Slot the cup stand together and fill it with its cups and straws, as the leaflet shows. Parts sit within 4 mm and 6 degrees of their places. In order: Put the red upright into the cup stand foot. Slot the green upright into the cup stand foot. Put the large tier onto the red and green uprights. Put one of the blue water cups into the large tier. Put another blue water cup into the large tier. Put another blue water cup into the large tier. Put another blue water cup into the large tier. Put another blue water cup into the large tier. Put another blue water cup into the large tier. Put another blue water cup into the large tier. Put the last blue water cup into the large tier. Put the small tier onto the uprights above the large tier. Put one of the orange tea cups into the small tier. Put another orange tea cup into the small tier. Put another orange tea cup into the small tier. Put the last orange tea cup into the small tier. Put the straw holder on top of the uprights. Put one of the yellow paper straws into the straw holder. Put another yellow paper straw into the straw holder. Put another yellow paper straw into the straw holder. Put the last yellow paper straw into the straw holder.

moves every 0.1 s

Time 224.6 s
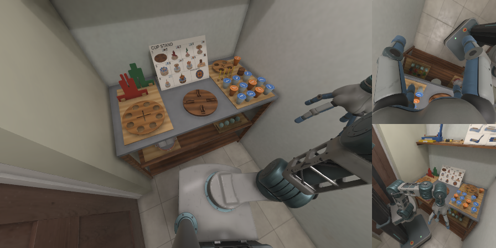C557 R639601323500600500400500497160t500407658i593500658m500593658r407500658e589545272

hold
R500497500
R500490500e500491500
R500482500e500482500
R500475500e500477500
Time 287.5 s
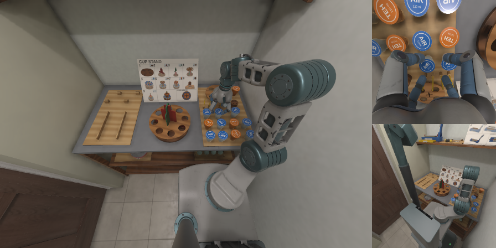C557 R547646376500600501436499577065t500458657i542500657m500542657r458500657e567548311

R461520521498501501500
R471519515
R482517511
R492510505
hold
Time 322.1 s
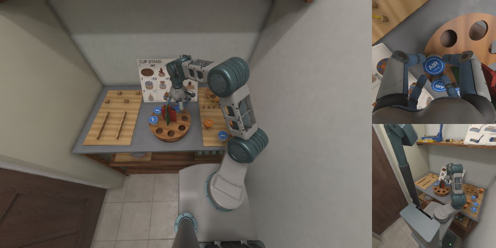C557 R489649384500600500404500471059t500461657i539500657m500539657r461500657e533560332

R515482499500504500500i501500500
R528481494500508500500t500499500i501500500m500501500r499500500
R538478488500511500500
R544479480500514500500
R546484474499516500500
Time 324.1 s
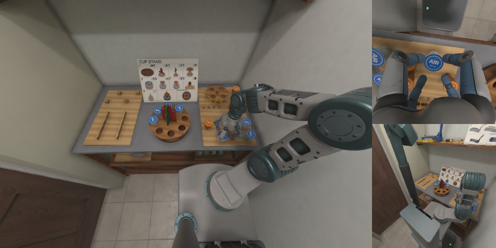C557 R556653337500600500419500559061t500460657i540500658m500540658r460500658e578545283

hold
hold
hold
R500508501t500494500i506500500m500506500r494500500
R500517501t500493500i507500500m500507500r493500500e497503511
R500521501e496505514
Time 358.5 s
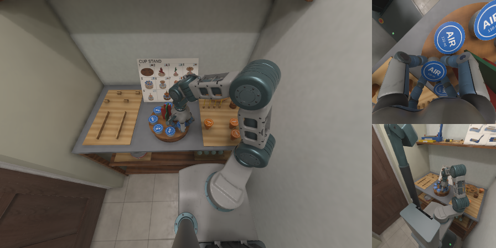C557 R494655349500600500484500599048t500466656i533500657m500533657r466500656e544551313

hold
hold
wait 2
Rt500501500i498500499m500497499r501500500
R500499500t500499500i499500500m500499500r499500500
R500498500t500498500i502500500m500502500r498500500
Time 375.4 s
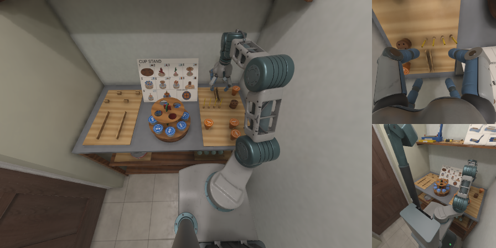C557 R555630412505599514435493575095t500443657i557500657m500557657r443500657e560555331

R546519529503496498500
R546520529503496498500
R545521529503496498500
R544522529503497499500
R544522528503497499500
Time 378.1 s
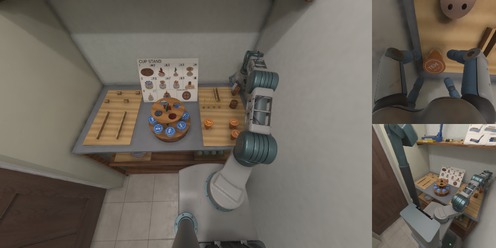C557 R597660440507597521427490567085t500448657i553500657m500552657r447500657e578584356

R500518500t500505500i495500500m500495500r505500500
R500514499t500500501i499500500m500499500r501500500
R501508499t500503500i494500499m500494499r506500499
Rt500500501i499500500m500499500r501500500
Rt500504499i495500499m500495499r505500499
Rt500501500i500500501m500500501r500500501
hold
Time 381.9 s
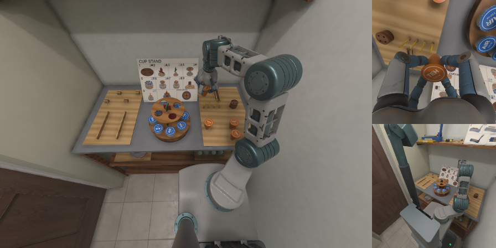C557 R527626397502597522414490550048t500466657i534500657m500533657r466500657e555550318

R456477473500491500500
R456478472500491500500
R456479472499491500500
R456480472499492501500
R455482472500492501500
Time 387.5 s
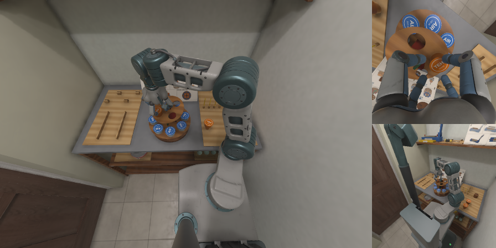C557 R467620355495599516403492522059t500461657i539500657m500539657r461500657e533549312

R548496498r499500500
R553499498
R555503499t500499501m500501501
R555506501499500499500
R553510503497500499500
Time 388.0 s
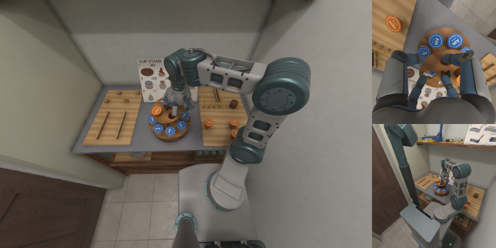C557 R494621355495599516403492522062t500459657i540500657m500540657r460500657e555545304

R552514504495500498500
R551518505494500498500
R550522506493500498500
R547527506493500498500
R544531506494500498500
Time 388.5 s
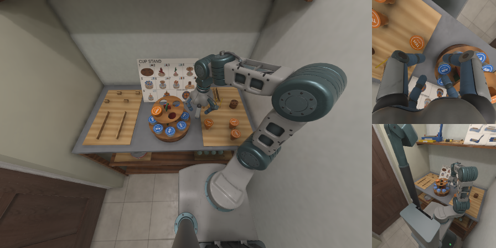C557 R520631357498600505403497523062t500459658i540500657m500541658r460500657e565545300

R540535506495500498500
R536539505497500498500
R527538504498500499500e502507511
R516532502
R507522500
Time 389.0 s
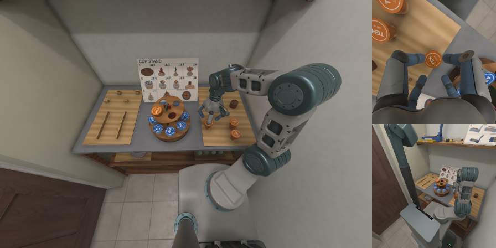C557 R536650359500600499403500523062t500459658i540500657m500541658r460500657e566548305

R501510500
hold
hold
hold
hold
hold
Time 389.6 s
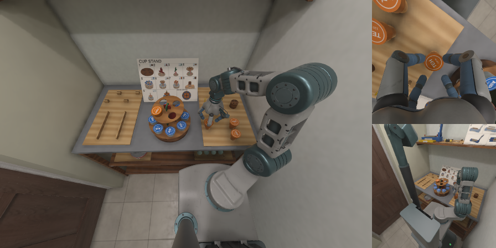C557 R537652359500600500403500523062t500459658i540500657m500541658r460500657e566548306

R500509500t500494500i506500500m500506500r494500500
R500517500t500493500i507500500m500507500r493500500
R500521501
R500519500
R500517500
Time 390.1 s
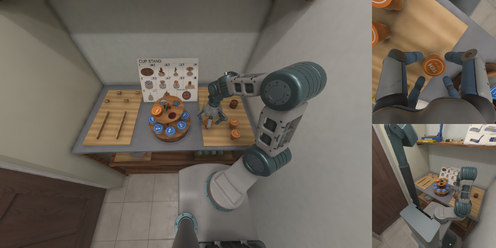C557 R537660359500600499403500523075t500452658i547500657m500547658r453500657e563549310

R500513500
R500507500
R500502500
hold
hold
Rt500512500i488500500m500488500r511500500
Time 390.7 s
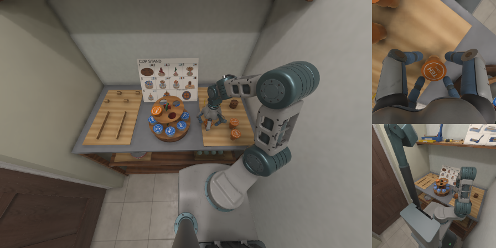C557 R537664360500600500403500523076t500452658i547500657m500547658r453500657e562550312

hold
Rt500513500i488500500m500487500r512500500
Rt500512500i488500500m500487500r511500500
Rt500506500i495500500m500494500r510500500
Rt500502499i499500499m500497499r501500500
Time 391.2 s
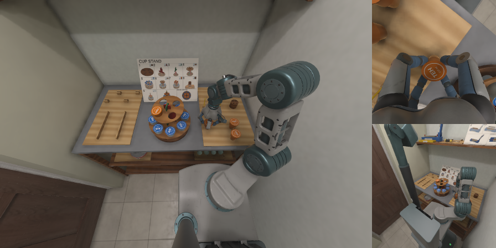C557 R537663360500600500403500523048t500467659i534500658m500534659r466500658e562550312

Rt500505497i494500497m500492496r505500497
Ri493500497r505500497
hold
hold
Rm500493498
hold
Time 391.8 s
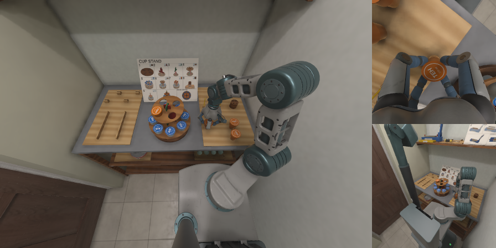C557 R537664360500600500403500523047t500467657i533500657m500534657r466500657e562550312

R500494500
R500485500
R496473502
R490461504
R483453506
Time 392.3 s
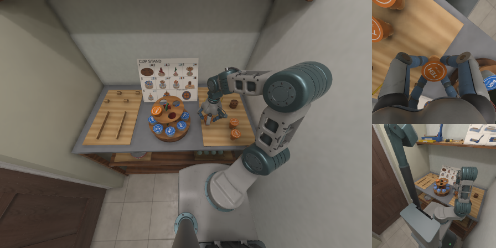C557 R534651361500600500403500523047t500467657i533500657m500534658r466500657e564548308

R478450508500501500500
R475450509501501501500
R472450509502501501500
R468452507504501503500
R464455507506501505500
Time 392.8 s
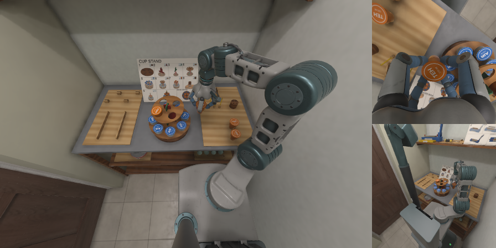C557 R520625365497600505403496524047t500467657i533500657m500534658r466500657e563546304

R461459506508501508500
R456465506510501510500
R453474505509501510500
R451485506504501507500
R456494508498501500500
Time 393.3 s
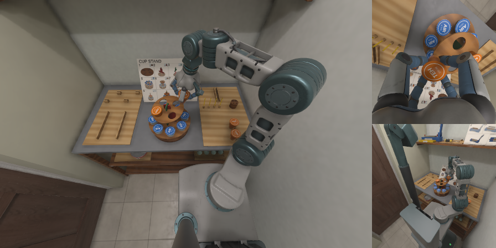C557 R496611368484597516405480525047t500467657i533500657m500534658r466500657e558545305

R466500509492500493500
R477505508489500489500
R485510506489500489500
R491516504492500492500e475512523
R496523502496500496500
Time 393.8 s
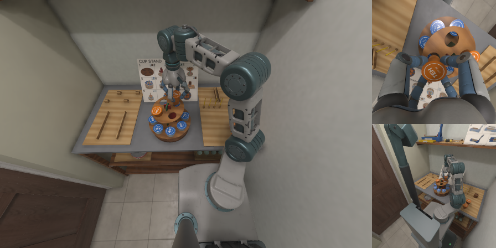C557 R487616371500600500404500527047t500467657i533500657m500534658r466500657e540550320

R501525500
R502521500
R501515500
R501511500
R502510501
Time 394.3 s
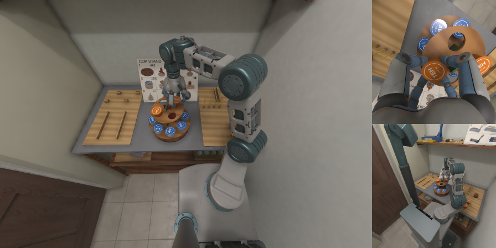C557 R487626371500600499404500527047t500467657i533500657m500534658r466500657e539552321

R502510501
R501508501
hold
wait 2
Rt500502499i497500499m500496499r503500499
R500499500t500499500i499500500m500499500r499500500
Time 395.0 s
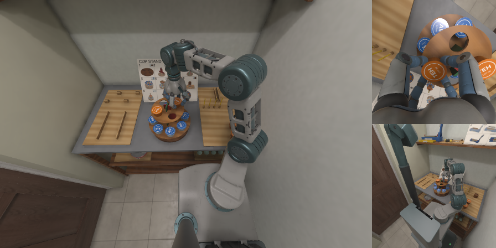C557 R487628371500600500404500527048t500467657i534500657m500534658r466500657e539552322

R500498500t500498500i502500500m500502500r498500500
R500497500t500496500i504500500m500504500r496500500
R500494500t500489500i511500500m500511500r489500500
R500490499t500488500i512500500m500512499r488500500
R500484499t500492500i510500500m500508499r491500500
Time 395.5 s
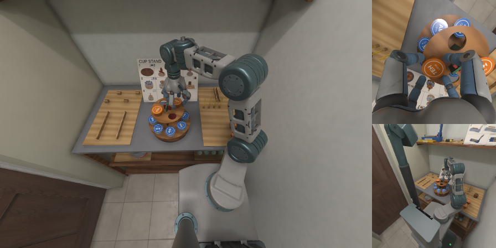C557 R487625371500600500404500527070t500455658i545500657m500545658r455500657e539552321

R502482500i504500500r497500500
R508485499501500501500m500501500
R517490497502501502500
R532493495
R543495494501503501500
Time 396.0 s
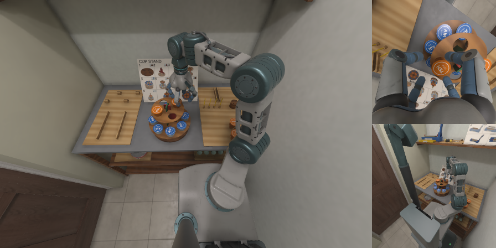C557 R497619370498600502404498528074t500454658i547500657m500547657r453500657e546549317

R550499494499505500500
R553504493498507499500
R554509494498508498500
R553513494499508498500
R552517494499509499500
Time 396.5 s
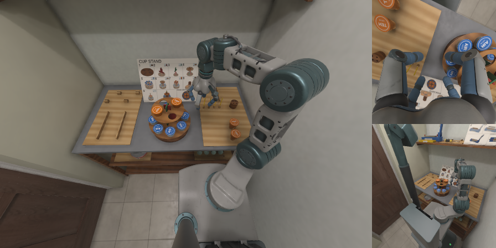C557 R524623367499600500408499540074t500454658i547500657m500547657r454500657e561546307

R551520495499510499500
R550521495500510499500
R549523495500510500500
R549524494500510500500
R549525495500510500500
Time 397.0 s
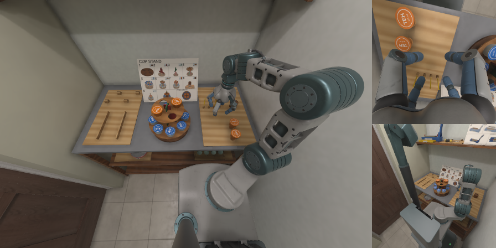C557 R550635364499600500417500556074t500454658i547500657m500547657r454500657e571546300

R547526494500509499500
R547526494500508499500e515504496
R546526494501507500500
R544526494501507500500
R534523495500505500500
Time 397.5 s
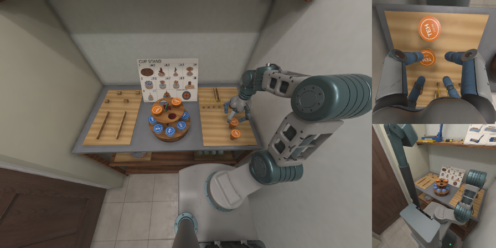C557 R574649361499600500426499567074t500454658i547500657m500547657r454500657e578547299

R522519497500503499500
R511511498
hold
R500500500
hold
hold
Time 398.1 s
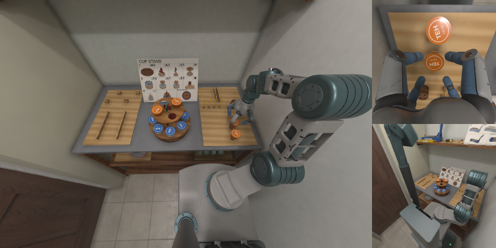C557 R578653361500600500427500568074t500454658i547500657m500547657r454500657e580548300

R499508500t500499500m500501500r499500500
R499517500
R500521500
R500519501
R500516500
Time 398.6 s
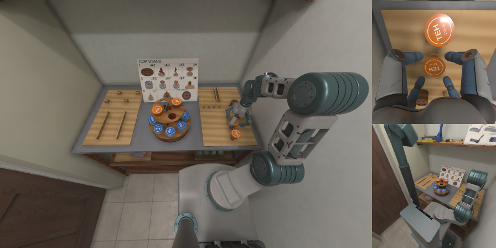C557 R578660361500600500427500568075t500453658i547500657m500547657r453500657e579550304

R500513500
R500507500
hold
hold
Rt500506500i494500500m500494500r506500500
Rt500512500i488500500m500488500r512500500
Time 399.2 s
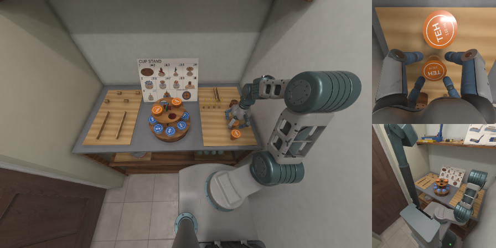C557 R578664361500600500427500568073t500454658i546500657m500547657r454500657e579551306

Rt500512500i488500500
Rt500512500i488500500m500488500r512500500
Ri489500500m500489500r511500500
Rt500503499i496500499m500496499r504500499
Rt500503498i495500498m500495498r504500498
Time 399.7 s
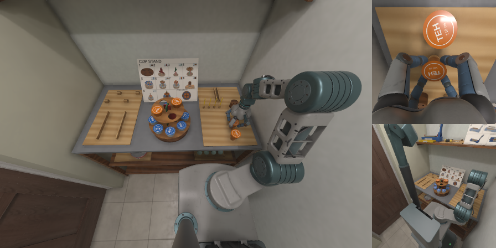C557 R578664361500600500427500568049t500467658i534500659m500535658r466500658e579551306

Ri495500497
hold
hold
R500499500
R500493500
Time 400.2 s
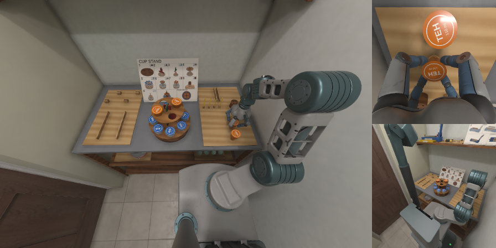C557 R578664361500600500427500568048t500467657i534500657m500534657r466500657e579551306

R499487500
R493485500
R485485500
R472481502
R461474504
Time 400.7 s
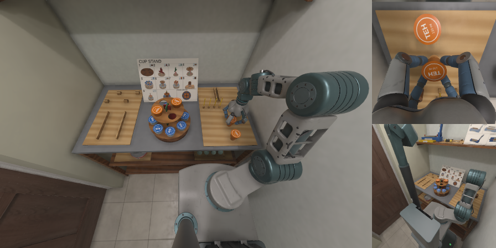C557 R569655361500600500427500568048t500467657i534500657m500534657r466500657e577548302

R455468506
R453466507
R454465508
R454465509
R454465509501498501500
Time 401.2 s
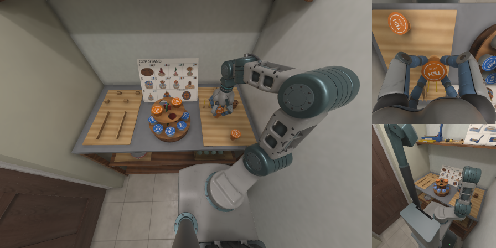C557 R545637365500600501427500568048t500467657i534500657m500534657r466500657e570546301

R454466509502496502500
R454466508505494503500
R454467507507493505500
R455469505510492507500
R456471505513492509500
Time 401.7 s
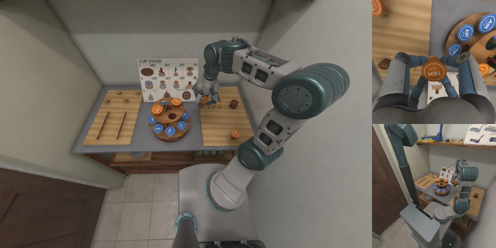C557 R521620369492599513420486558048t500467657i534500657m500534657r466500657e566545301

R458475504515493510500
R459479504514493510500
R455482506509493508500
R449483508504494505500
R444488509501495503500
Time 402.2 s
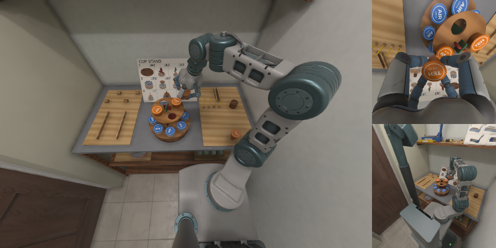C557 R496609372477593527417466545048t500467657i534500657m500534657r466500657e563545301

R444495508499496502500
R447504507497498500500
R451510506495499497500e457512531
R461511506491500492500
R474510505488500488500
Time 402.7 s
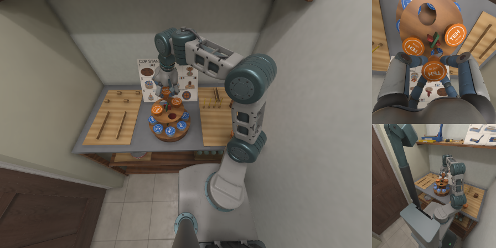C557 R472612375483597516414478546048t500467657i534500657m500534657r466500657e541549317

R480508506487500487500
R484510505488500487500
R490514503492500491500
R495520501496500495500
R499523500498500498500
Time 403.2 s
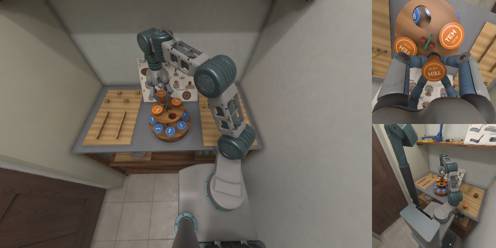C557 R467620376500600500412500547048t500467657i534500657m500534657r466500657e522557329

R500523500
R500518500
R501512500501500500500
R500506500
hold
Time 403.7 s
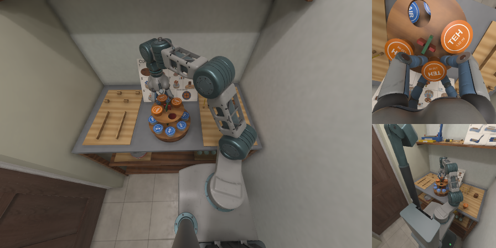C557 R467627376500600500412500547048t500467657i534500657m500534657r466500657e522558329

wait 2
Rt500501500i498500499m500497499r502500499
R500499500t500499500i500500499m500499500r501500500
R500498500t500498500i502500500m500502500r498500500
R500497500t500496500i504500500m500505500r496500500
R500494500t500494500i506500500m500506500r494500500
R500490500i506500500r494500500
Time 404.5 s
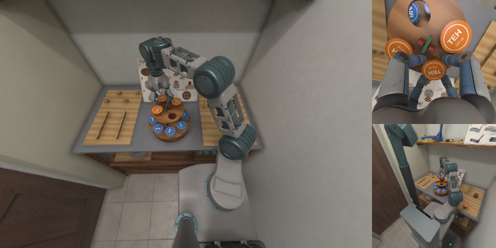C557 R467626376500600500412500547058t500462657i538500657m500539658r462500657e522558329

R501484500
R502481499i501500500r499500500
R507486498502500502500r501500500
R514493495503500504500
R529496491503500504500m500499500
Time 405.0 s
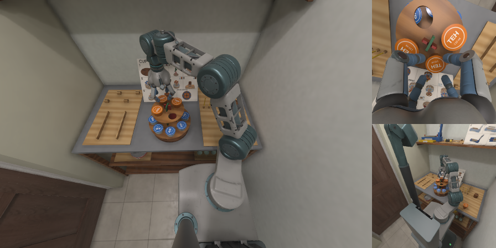C557 R470619376497600503412496547062t500459657i541500657m500541658r459500657e526555326

R542496487502500502500
R550498484500500500500
R552499483497500497500
R553502483
R552504483497500497500
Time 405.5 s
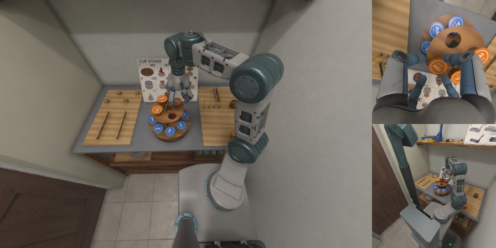C557 R494619368498600503412497547062t500459657i541500657m500540658r459500657e547548315

R553505482
R552506482498500498500
R551509482
R551510482
R551512482
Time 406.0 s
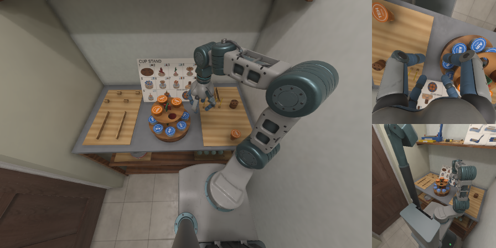C557 R522623359500600501412500547062t500459657i541500657m500540658r459500657e564545301

R551514482
R550516483
R549517483
R549519483
R548522483
